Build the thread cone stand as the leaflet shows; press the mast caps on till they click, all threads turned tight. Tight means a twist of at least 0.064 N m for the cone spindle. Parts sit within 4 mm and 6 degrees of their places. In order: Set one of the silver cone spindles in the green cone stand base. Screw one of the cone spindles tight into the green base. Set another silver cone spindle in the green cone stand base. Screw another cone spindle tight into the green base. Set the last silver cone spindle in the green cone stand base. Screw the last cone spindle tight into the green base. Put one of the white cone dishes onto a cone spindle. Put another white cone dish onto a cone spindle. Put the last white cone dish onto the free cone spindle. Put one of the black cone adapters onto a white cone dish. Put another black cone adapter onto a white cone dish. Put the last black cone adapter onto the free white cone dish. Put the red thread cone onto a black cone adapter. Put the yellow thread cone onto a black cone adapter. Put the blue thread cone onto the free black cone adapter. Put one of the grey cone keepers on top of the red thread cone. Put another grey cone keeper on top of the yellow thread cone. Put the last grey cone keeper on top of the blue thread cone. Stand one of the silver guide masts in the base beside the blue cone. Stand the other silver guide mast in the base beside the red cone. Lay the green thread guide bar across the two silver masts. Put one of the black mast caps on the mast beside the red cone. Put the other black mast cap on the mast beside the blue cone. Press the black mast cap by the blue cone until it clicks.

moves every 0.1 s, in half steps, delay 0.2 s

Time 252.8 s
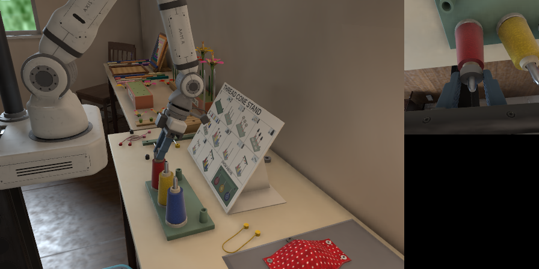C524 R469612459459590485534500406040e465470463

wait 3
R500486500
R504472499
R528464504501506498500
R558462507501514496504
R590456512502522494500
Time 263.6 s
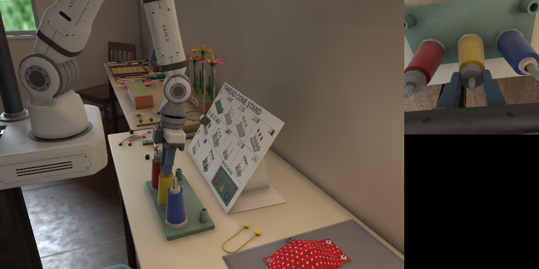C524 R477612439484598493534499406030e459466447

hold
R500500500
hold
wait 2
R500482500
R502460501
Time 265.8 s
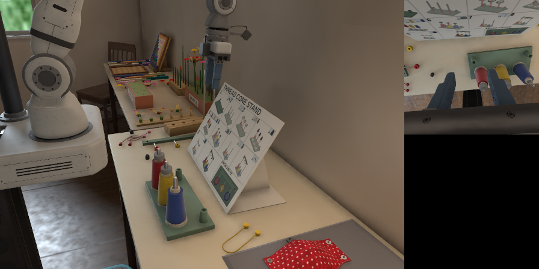C524 R512563487491600496534499406046e442458467

R550510627
R546520628502500494500
R543528630502500494500
R537536630504500493500
R532542626504500493500
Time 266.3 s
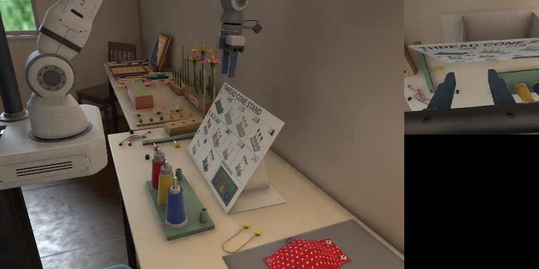C524 R525565519495600497534499406046e455468483

R528550625504500495500
R524558624504500495500
R519568620504500495500
R514576615504500495500
R510584607504500495500
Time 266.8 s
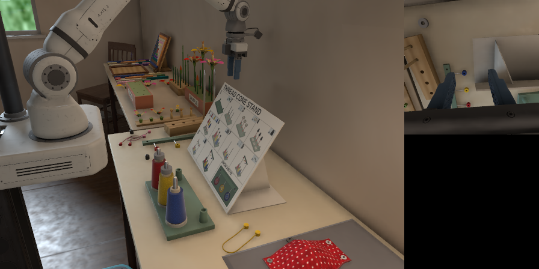C524 R532576552500600499534499406046e464485502

R505594602504500495500
R502604592502500494500
R501610582502500494500
R499618566504500495500
R499620552
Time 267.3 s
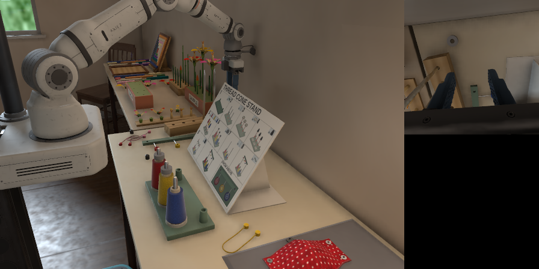C524 R534602580504600501534499406046e469510519

R498612535503500497500
R498596522
R499572510
R501552504501500498500
R502528501
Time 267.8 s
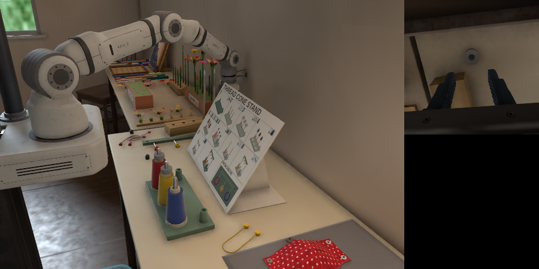C524 R533626588506600502534500406046e471532526

hold
hold
hold
R502508501
R506518500
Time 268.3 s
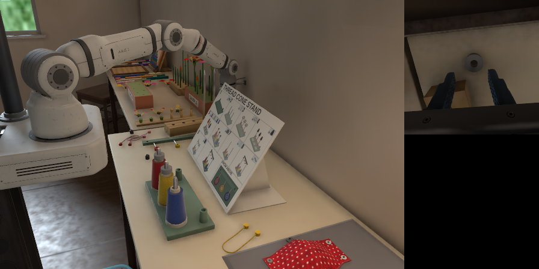C524 R533631589507600502534500406046e471534526

R511532499
R515540500
R510544501
R504540501
R500526500
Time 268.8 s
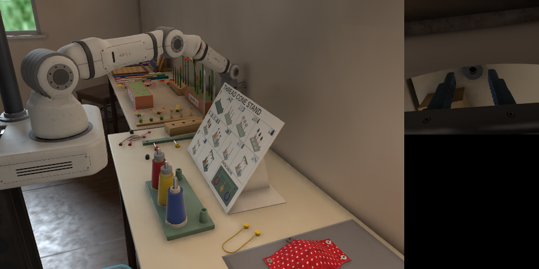C524 R536638589506600502534500406046e472544526

hold
hold
R500498500500500500479
hold
hold
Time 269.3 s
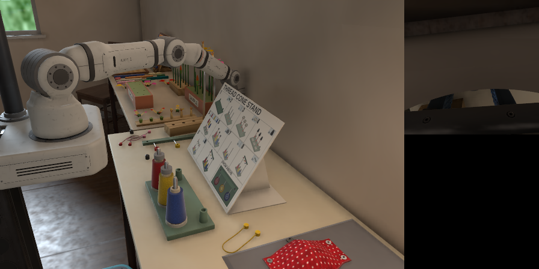C524 R536642589507600502534500406046e472547526

R498500499
hold
hold
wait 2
R500482500
R500464500
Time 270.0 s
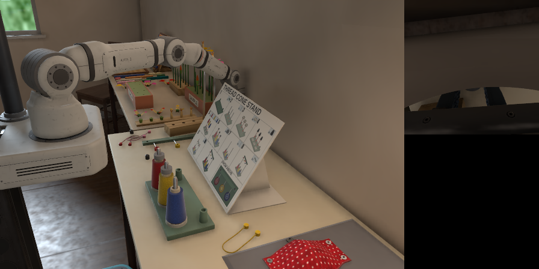C524 R536642589506600502534500406030e472547526

R500438500
R499424498500498500500
R497410495500496500500
R494404492500496500500
R491396487500496500500
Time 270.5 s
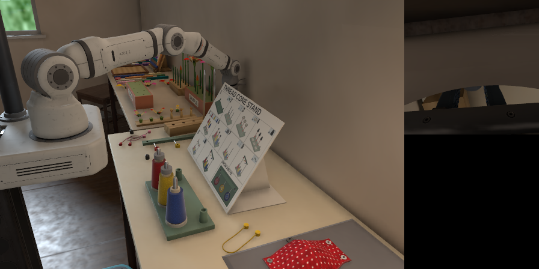C524 R536627588507600503535500406030e471533525

R489390480500494500500
R486382471500494500500
R480380461499492502500
R474382446499492502500
R469388435498492501500
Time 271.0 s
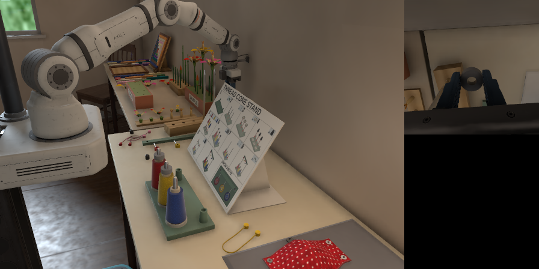C524 R532599582507600503540500408030e467507519

R465398421498492499500
R460408411498490499500
R457424400500490500500
R455436391499490502500
R453450384499490502500
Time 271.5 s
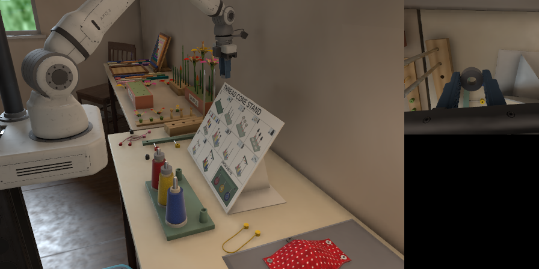C524 R523574562507600504547500412030e456479503

R452462380498490501500
R453474376498490501500
R456482374498490499500
R456490372500490500500
R457496370499490502500
